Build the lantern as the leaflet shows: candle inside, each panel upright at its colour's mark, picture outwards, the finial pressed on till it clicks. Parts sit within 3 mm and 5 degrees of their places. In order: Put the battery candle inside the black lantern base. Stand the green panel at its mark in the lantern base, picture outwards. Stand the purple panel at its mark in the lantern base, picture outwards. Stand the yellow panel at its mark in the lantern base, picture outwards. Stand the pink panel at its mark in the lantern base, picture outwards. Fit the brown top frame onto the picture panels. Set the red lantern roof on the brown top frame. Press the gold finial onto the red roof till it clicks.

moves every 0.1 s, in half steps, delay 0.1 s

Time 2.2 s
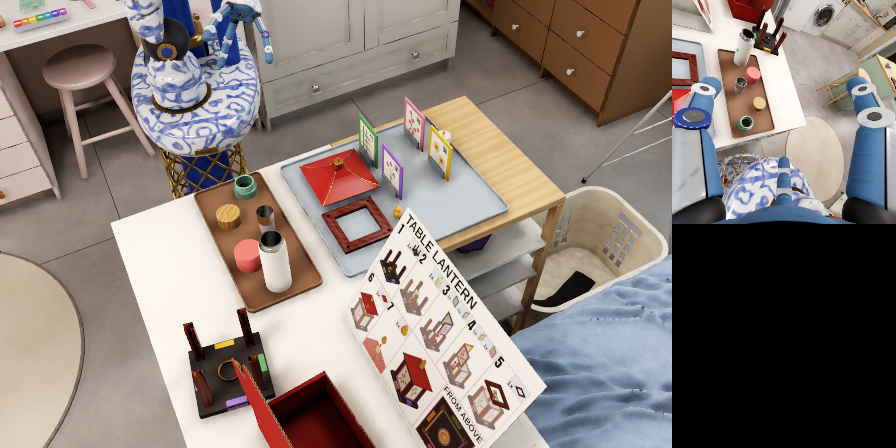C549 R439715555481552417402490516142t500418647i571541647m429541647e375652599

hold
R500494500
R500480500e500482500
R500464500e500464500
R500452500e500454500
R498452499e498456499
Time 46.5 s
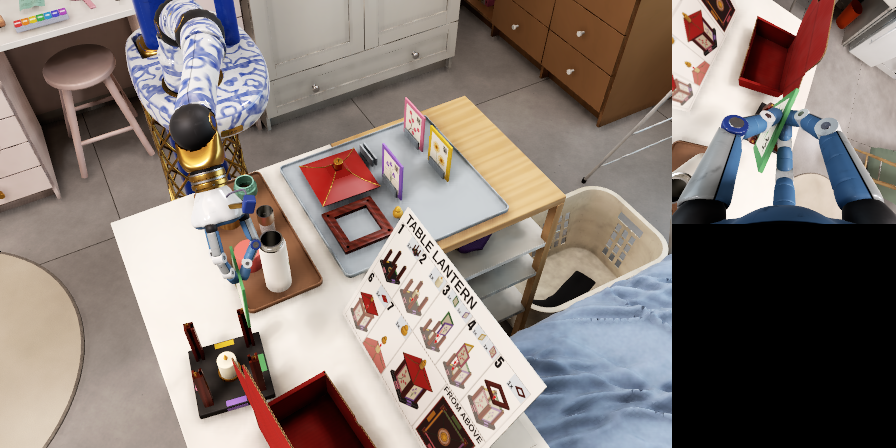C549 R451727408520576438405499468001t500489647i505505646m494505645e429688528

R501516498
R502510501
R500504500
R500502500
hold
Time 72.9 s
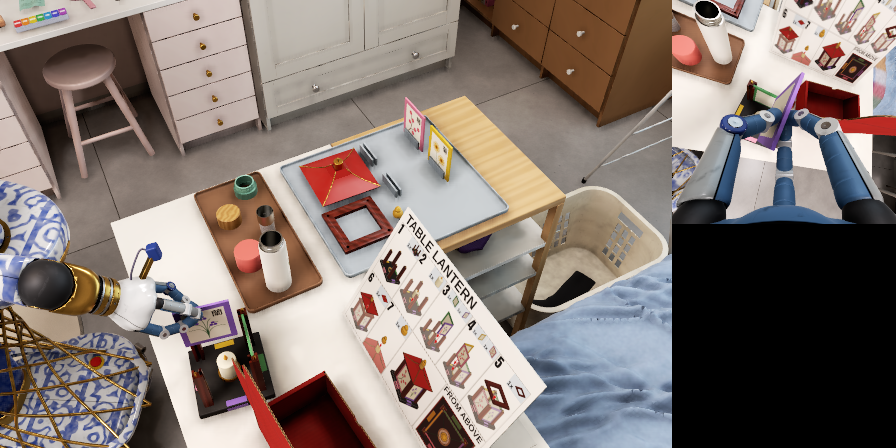C549 R435737397569569522528503404001t500489646i505504646m494504645e307675394

R505500476497498492500
R502500486
hold
R496498497500500498500
hold
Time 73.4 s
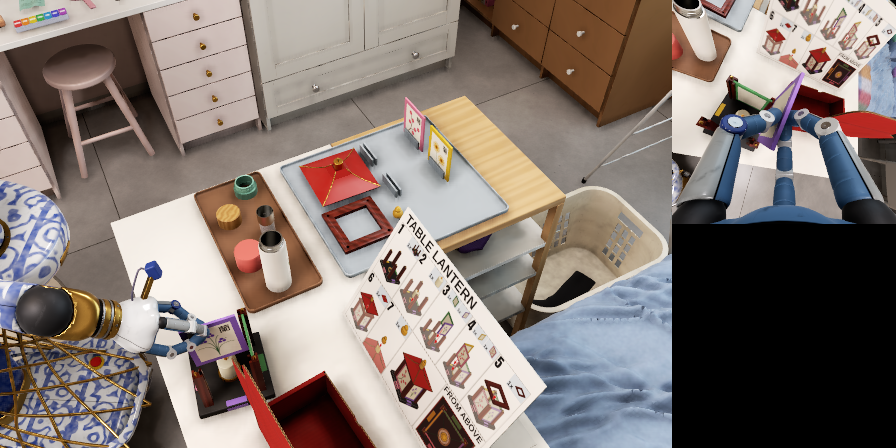C549 R438737390573565523530499405001t500489646i505504646m494504645e307681390

hold
hold
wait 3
R492500501
hold
hold
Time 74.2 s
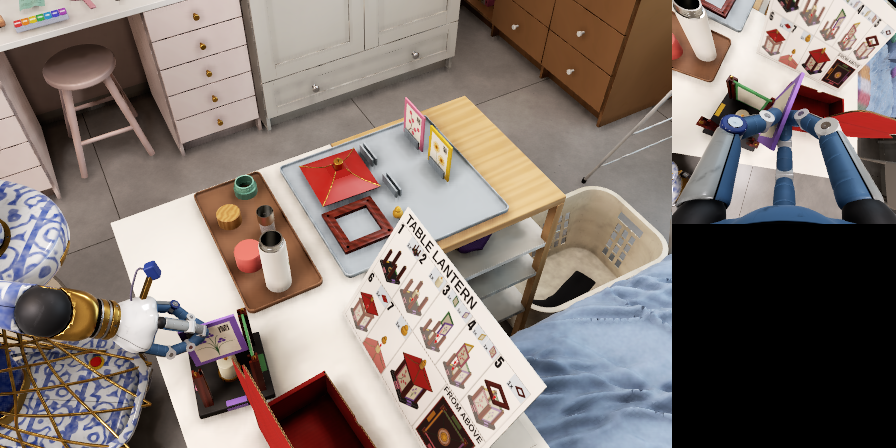C549 R437737390573565523530499405001t500489646i505504646m494504645e307681390

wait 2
R496504499
R496508499
R496510499
R496512499
R496512499
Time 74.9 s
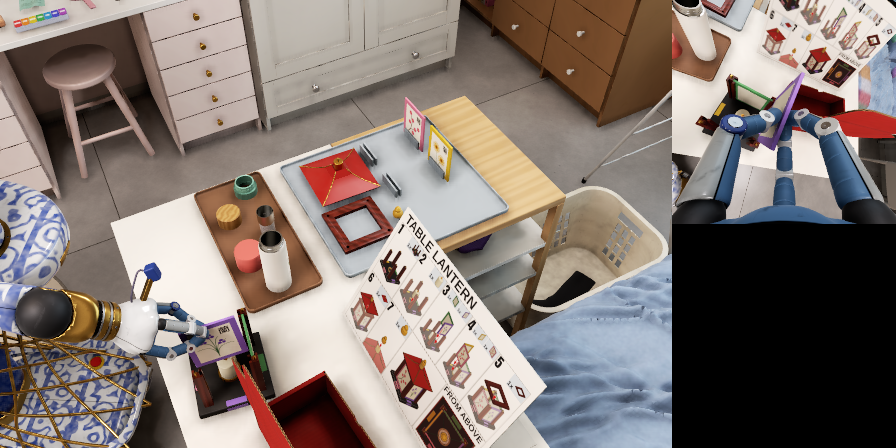C549 R437738390573564523530499405001t500489646i505504646m494504645e307681390

R496512499
R494512499
R494512499
R496510499
R496510501
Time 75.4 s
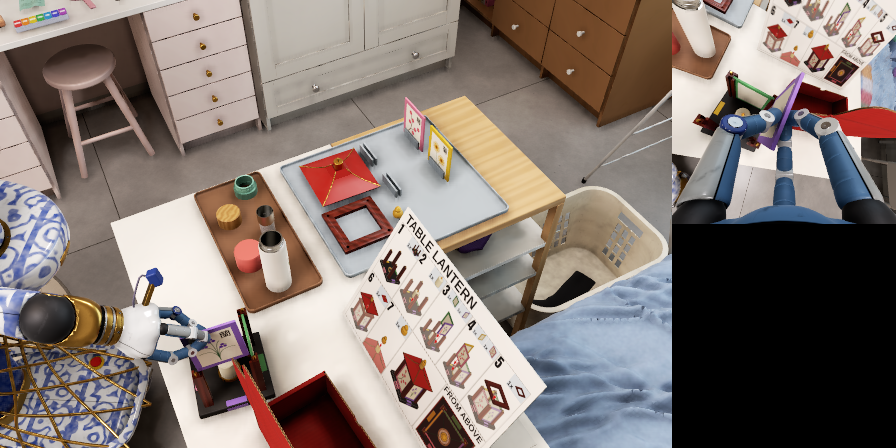C549 R437741390573564523530499405001t500489646i505504646m494504645e307683389

R496510501
R496508499
R494506499
R492506499
R492508497
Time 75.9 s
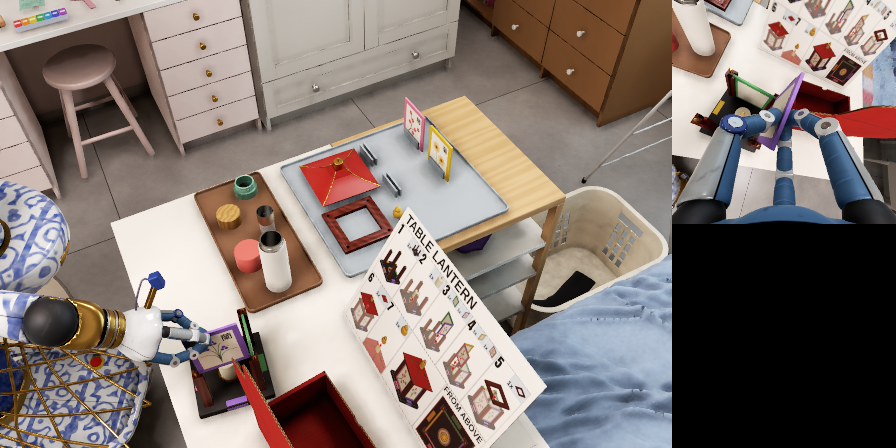C549 R437744390573564523530499405001t500489646i505504646m494504645e307684389

R494508497
R498508500502500502500
R500508500501502504500
R502508500
R500508500499500504500
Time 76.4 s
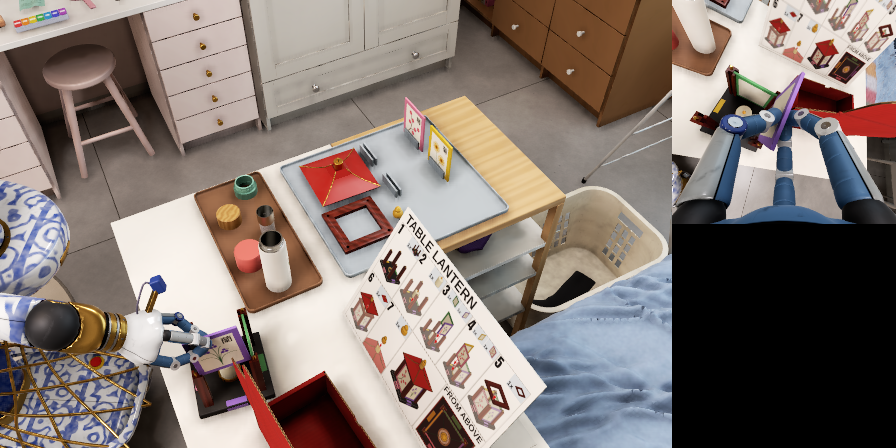C549 R437746390572566523530500405001t500489646i505504646m494504645e308685389

R498506500
hold
hold
R498518502497500504500
R502538502497500506500
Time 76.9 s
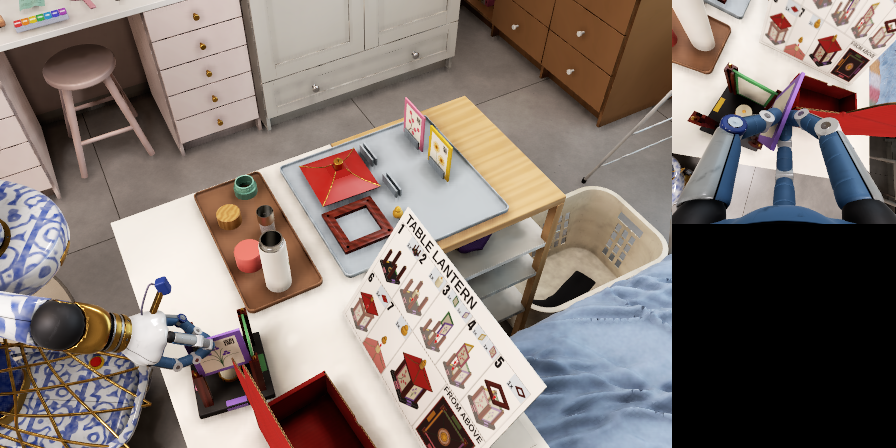C549 R438747390571567523530501405001t500489646i505504646m494504645e310684389

R502554502
R498564500500502502500
R496568499
R496568499
R494558499
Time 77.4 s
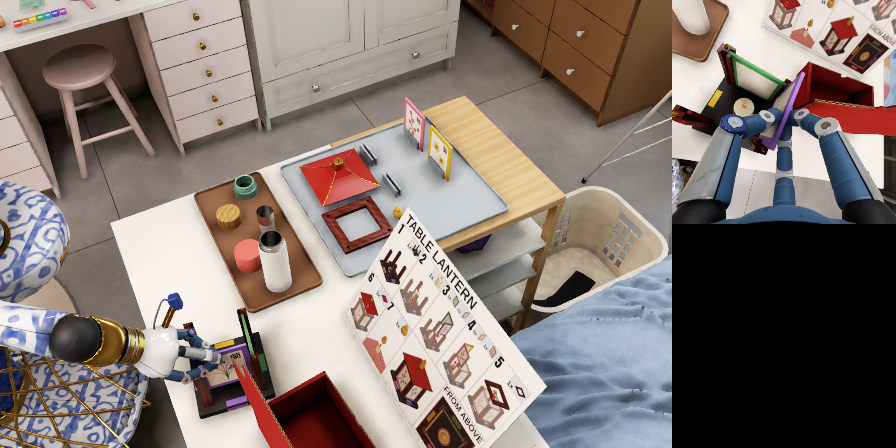C549 R439761390569569521529500404001t500489646i505504646m494504645e314689387

R494542499
R494530499
R496520499t500512493i486491490m513492491
R496512499t500504498i495497497m505497497
Rt500499500i501500500m499500500
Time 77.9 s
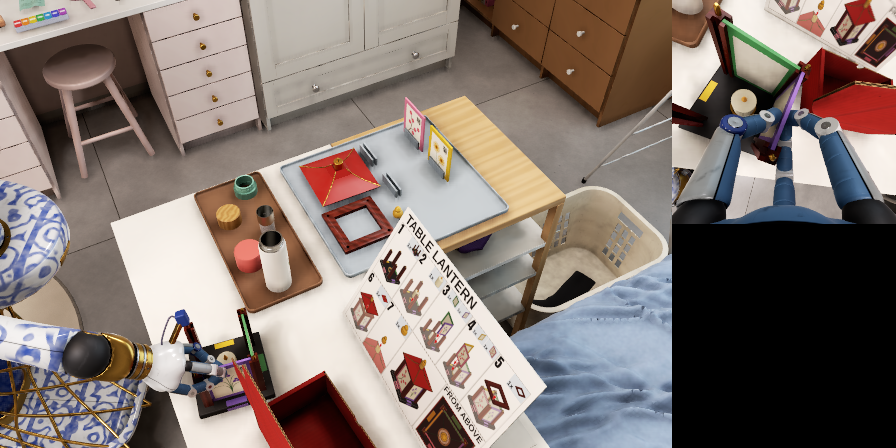C549 R439772390569569521529500404001t500489646i505504646m494504645e316695386

Rt500499500i501501500m499501500
Rt500499500i501501500m498501500
Rt500498500i501501500m498501500
Rt500495500i506503500m495503500
Rt500493500i509504500m493503501
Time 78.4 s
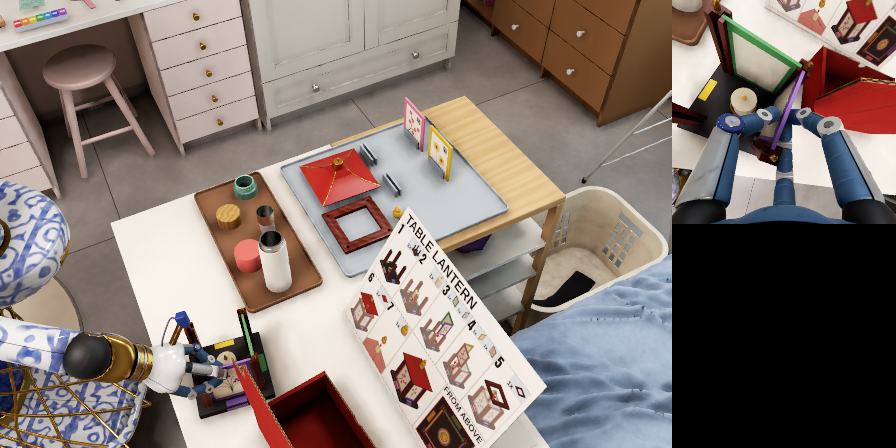C549 R439773390569570521529500404007t500485647i508506646m492506645e316696386

Rt500496500m493503501
Rt500499500
hold
Rm498500500
hold
hold
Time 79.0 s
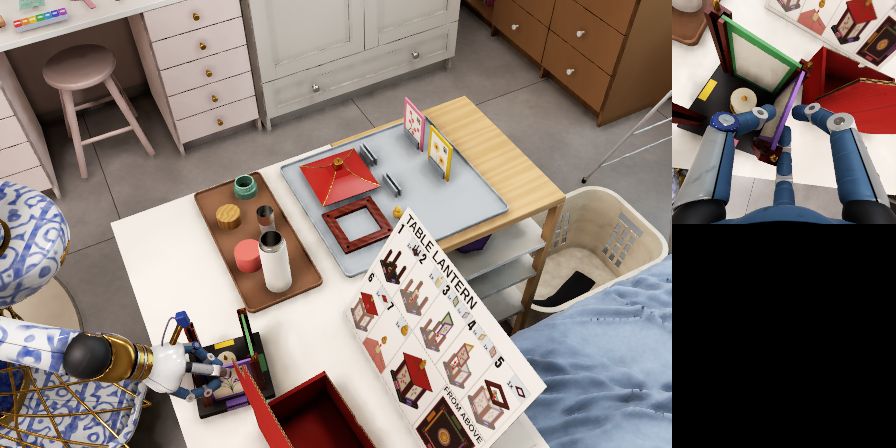C549 R439773390569570521529500404022t500481647i516510646m484509646e317696386

R496476499
R496450499
R494422501498496500500
R493410507494492501500t500498500i502501500m498502500
R484430526483476504500
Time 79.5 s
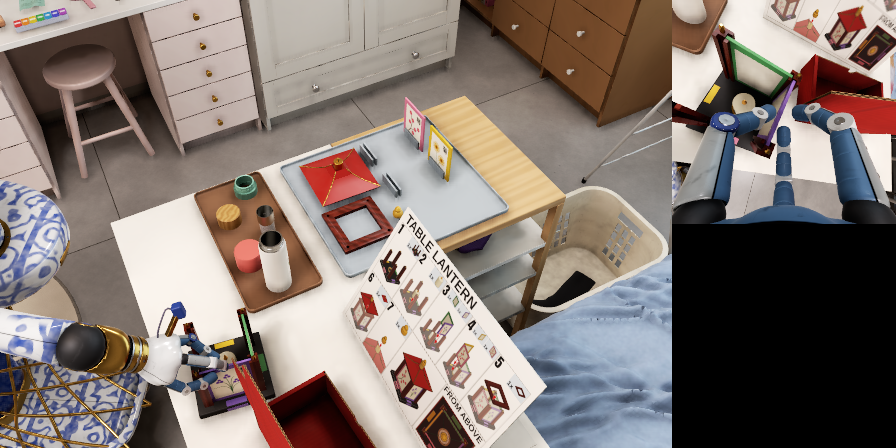C549 R439763390568570521530500405022t500481647i516510646m483509646e315690387

R476462547471460504500t500498500
R472488557465452503500
R472500559463450503500
R472504559465448503500
R470504559466446501500
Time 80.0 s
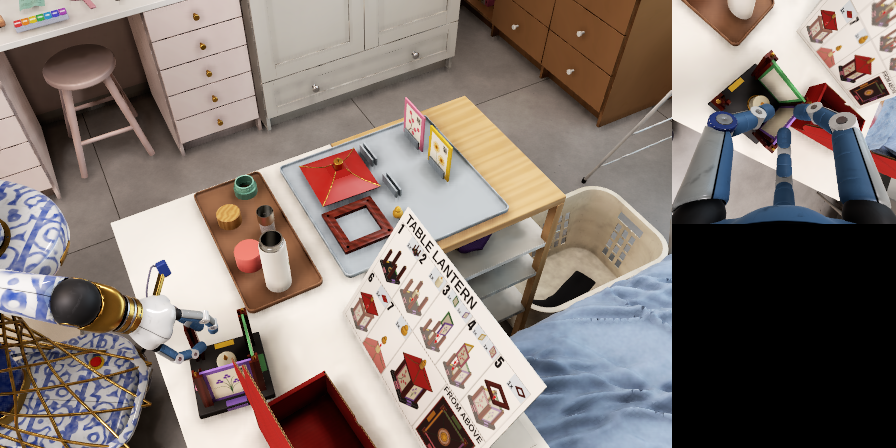C549 R434754402558578523560479423026t500479647i518511646m482511646e314680392

R470504559466446500500
R470504559466446498500
R472506557468446498500
R473504555470446498500
R473504555470444496500
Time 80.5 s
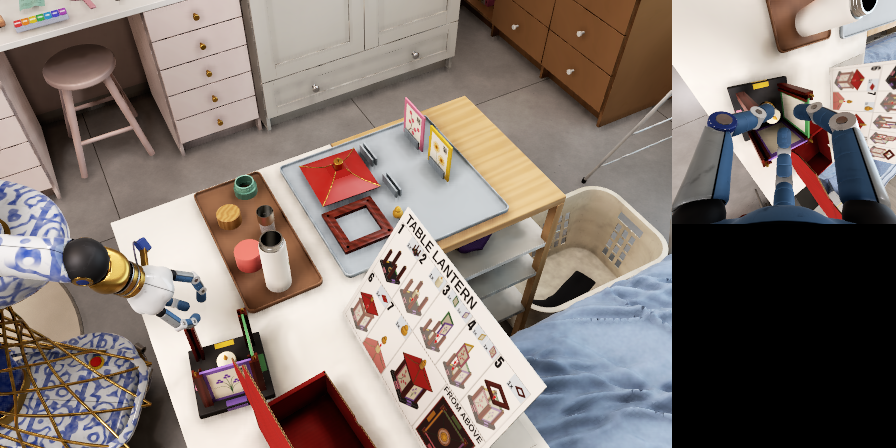C549 R427756417546586522587461470027t500479647i518511646m481511646e316674396

R473504555472444496500
R473504555472444496500
R473504553474444499500e556522503
R475504553474444499500
R475504551476444497500
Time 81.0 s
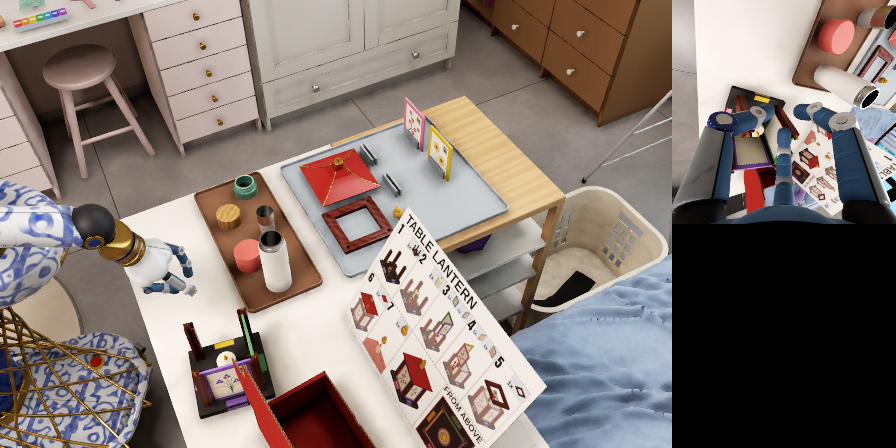C549 R420758432537591518587459528027t500479647i518511646m481511646e318672399

R475504553476442497500
R473504551476442497500
R475504549476442497500
R475502549478442499500
R475502549478442499500
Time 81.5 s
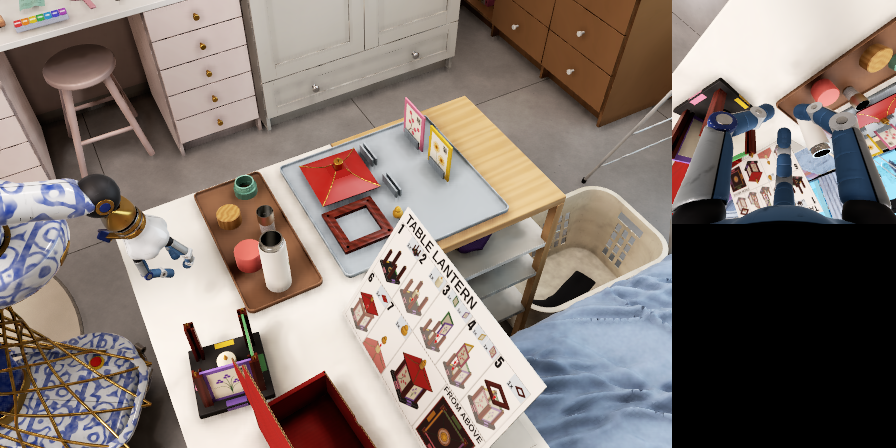C549 R414760446530594514558471576027t500479647i518511646m481511646e323670401

R475504549480442499500
R476504547480442497500
R478504544482446498500
R483502534486458498500
R487500524492472501500
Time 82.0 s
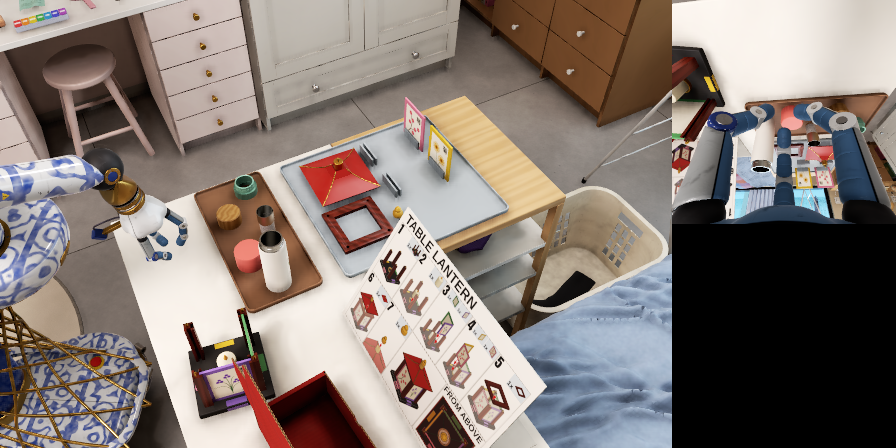C549 R409761459524597509510488599027t500479647i518511646m481511646e329670405

R490500513496486499500
hold
hold
R498498498
hold
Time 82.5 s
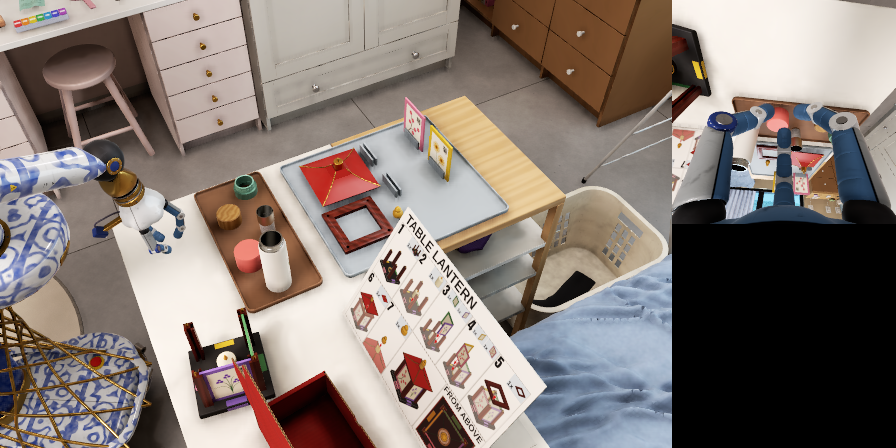C549 R407762462523597508497493600027t500479647i518511646m481511646e331670406

B499503497
B496507492
R496498501500500500500 B493512485
B490516479
B488521474
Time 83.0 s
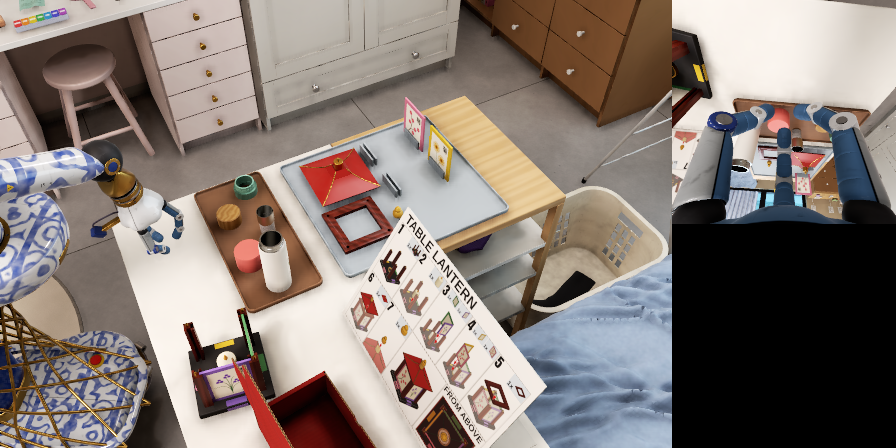C549 R406762462523597507499493600027t500479647i518511646m481511646e329670408

R498498502 B486526469
B484530464
B482534459
B480537455
B479540452
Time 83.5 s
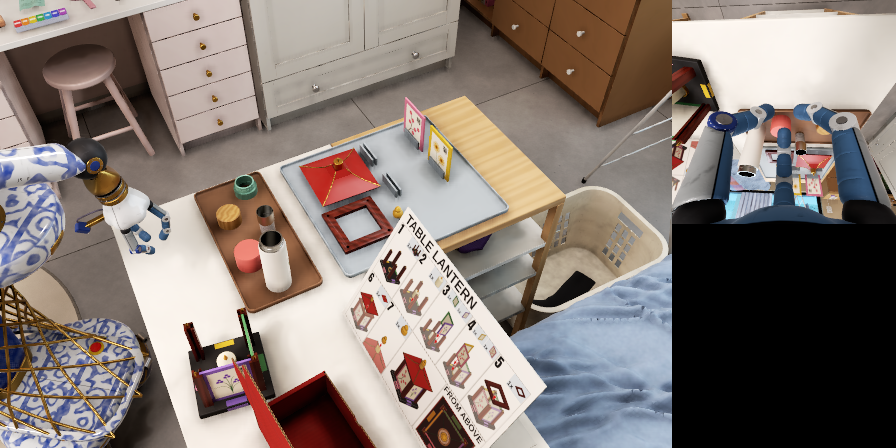C549 R398762462523597504511493599027t500479647i518511646m481511646e315670417

B478542449
B477544446
B476545445
B476546445
B476546445
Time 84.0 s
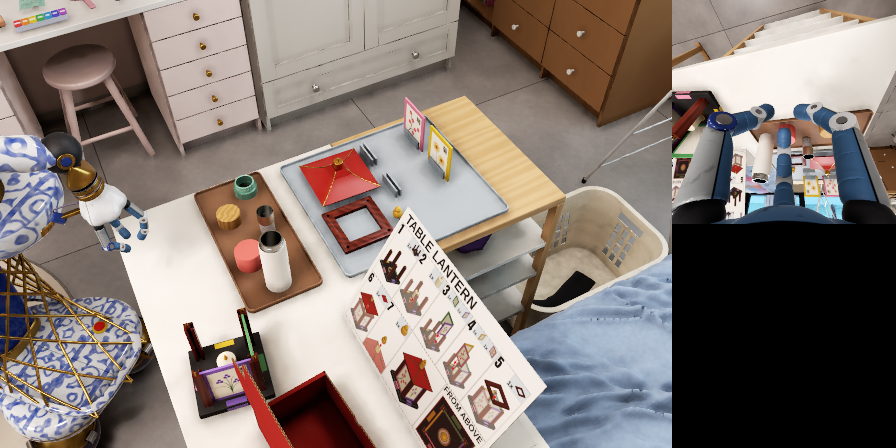C549 R386762464524597500530493595027t500479647i518511646m481511646e296670436

B476546445
B476545446
B477543448
B478541449
B477537450
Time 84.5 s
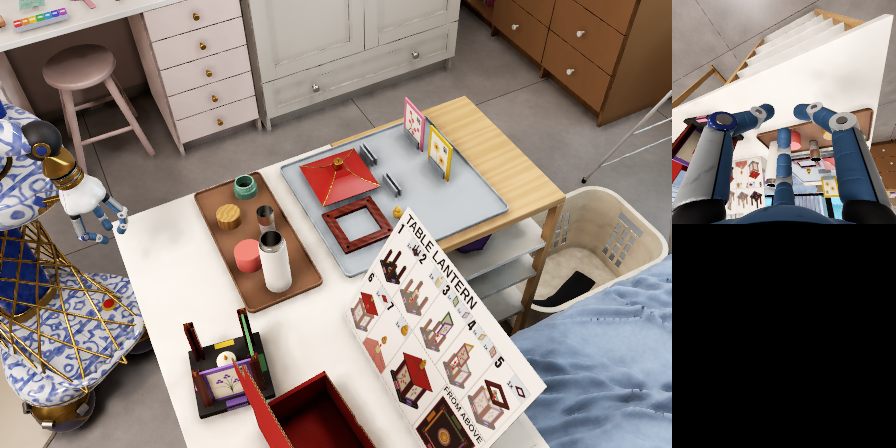C549 R375761470523597495548493588027t500479647i518511646m481511646e281670458

B479534456
B483531462
B486527468
B488523474
B491519479
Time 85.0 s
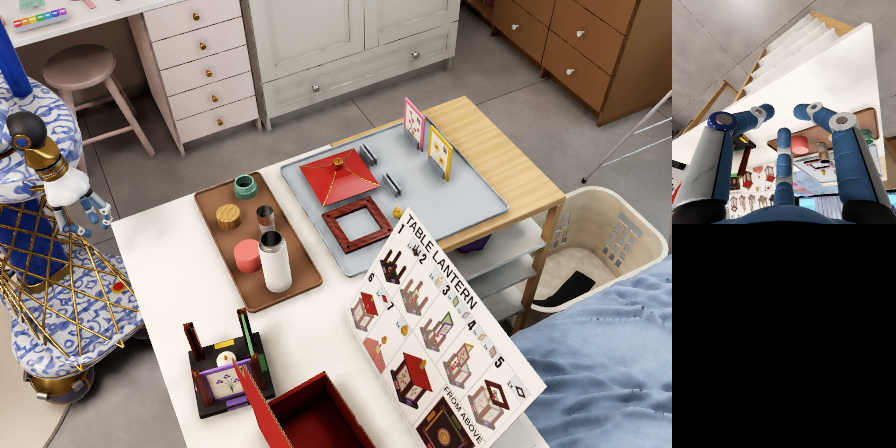C549 R365761473522597491561493579027t500479647i518511646m481511646e269673476

B493515484
B496509489
B498504495
R495502496 B500503499
B502508499
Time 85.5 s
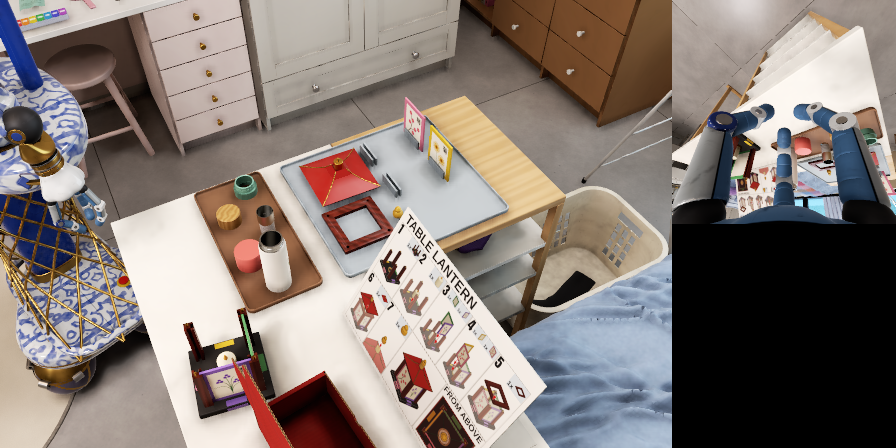C549 R362761475522597490565493575027t500479647i518511646m481511646e267673483

B503515496
B505521494
B506527492
B508533489
B510540485
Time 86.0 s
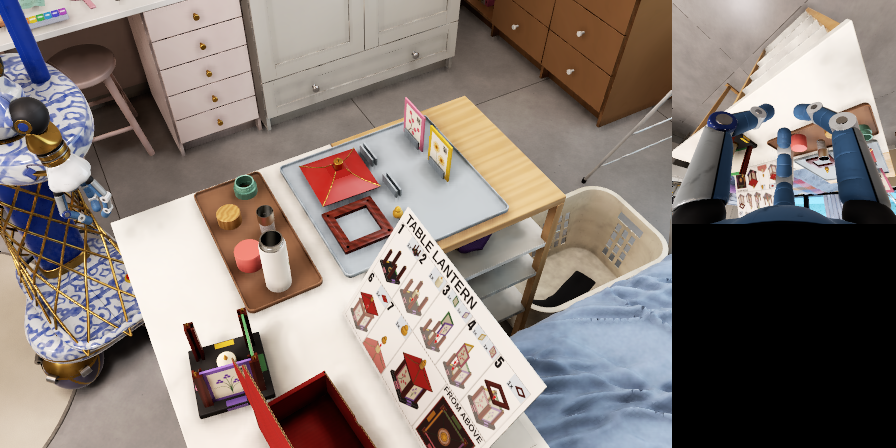C549 R367760480523597489566493574027t500479647i518511646m482511646e276675487

B511545483
B511552483
B512556482
B514559481
B515562481
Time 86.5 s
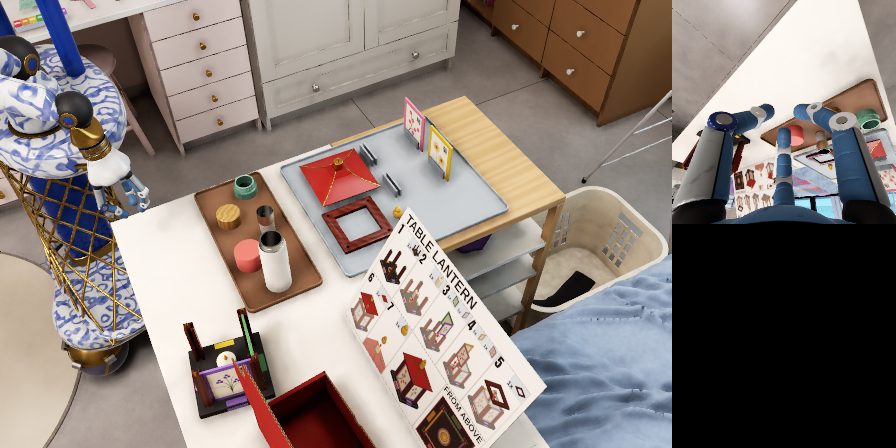C549 R386762486521597488571493570027t500479647i518511646m482511646e297673500

B515564480
B516565479
B516565479
B516566479
B515565479
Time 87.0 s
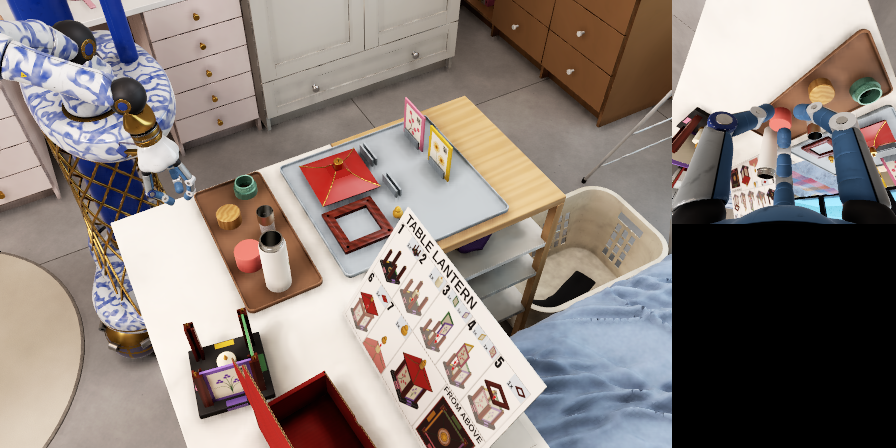C549 R410761494520597487576493565027t500479647i518511646m482511646e322673515

B515564479
B515562480
B515560481
B513556482
B512552483
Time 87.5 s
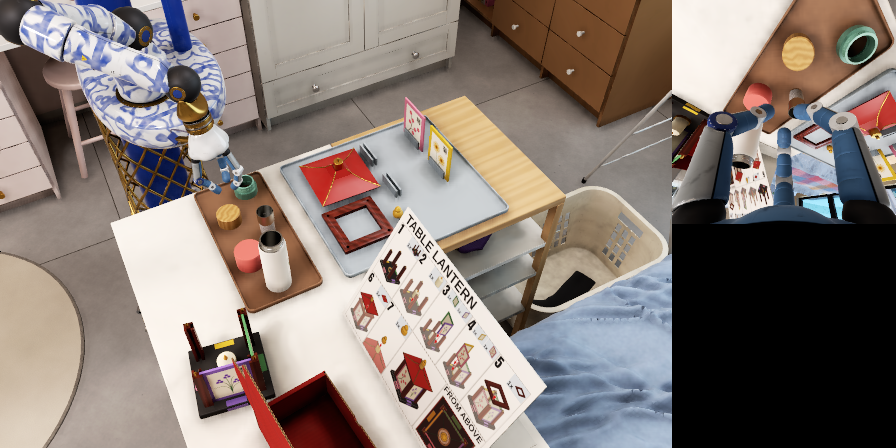C549 R435761501519597485580493559027t500479647i518511646m482511646e349673529

B511547484
B510543486
B509537488
B507531490
B506525492
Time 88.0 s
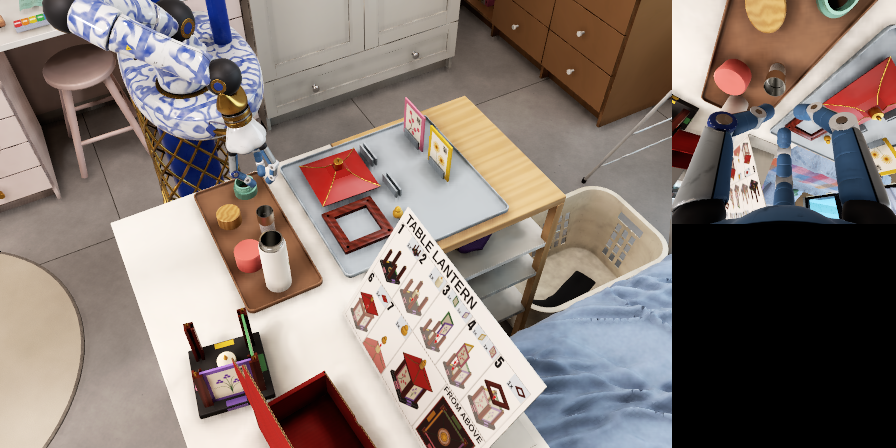C549 R453761505518597484584493554027t500479647i518511646m482511646e368673537

B504519494
B503512496
hold
hold
hold
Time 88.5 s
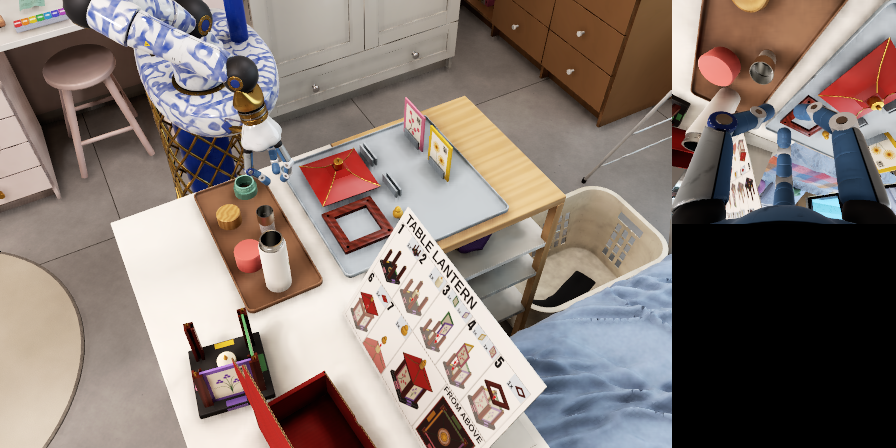C549 R459761506518597484585493553027t500479647i518511646m482511646e375673540

hold
hold
hold
hold
R498496499500502500500
R495486496501510498500
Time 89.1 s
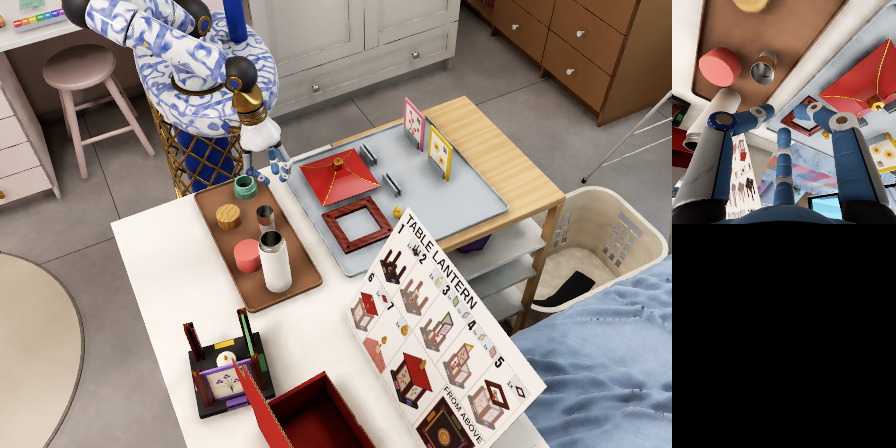C549 R459761506518597484585493553027t500479647i518511646m482511646e375673540

R489472491501522496500
R483458487501536496500e497464533
R479442484502548494500e500452546
R478428486502558491500e502444557
R477418487504568488500e504440566
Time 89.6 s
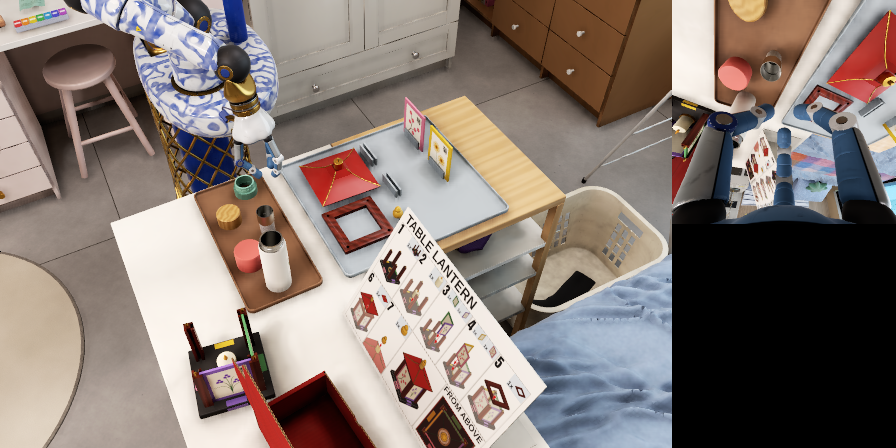C549 R456753503517597481595489530027t500479647i518511646m482511646e374666546

R478412493504578485500e514434577
R484406498503586482500e524432587
R491406505503592480500e538434595
R501410511504596478500e554438597
R515418519507600475500e573444599
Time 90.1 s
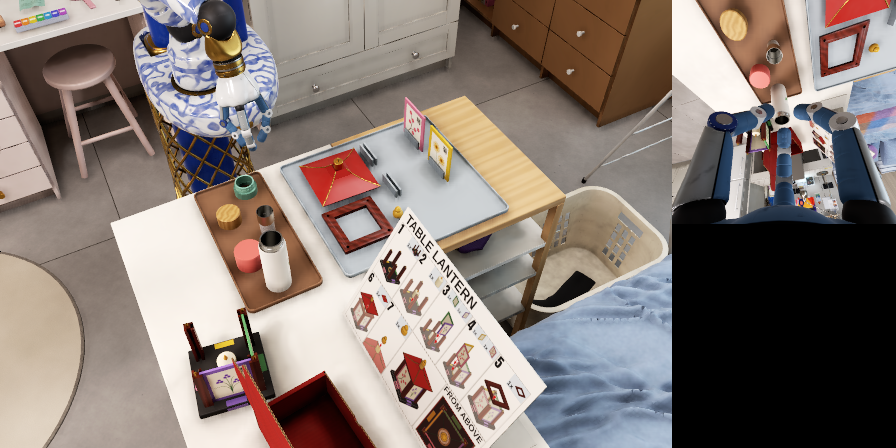C549 R451729502515595471587474459027t500479647i518511646m481511646e379649568

R529432522506602472500e590454597
R543452523506604472500e605466586
R557472521506604472500e619478574
R579486515503600470500e632494561
R614492509495588471500e639510549
